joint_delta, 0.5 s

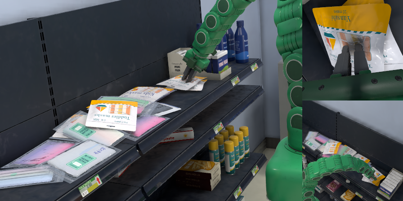R joints 25 6 13 29 -25 6 -101, 629 -283 36, 55 -7 -83, -83 8 -56, 13. Camera -266 1478 521, 50 -82 -27, -86 -50 -10

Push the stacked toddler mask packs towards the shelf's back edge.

R513476521500511526437550
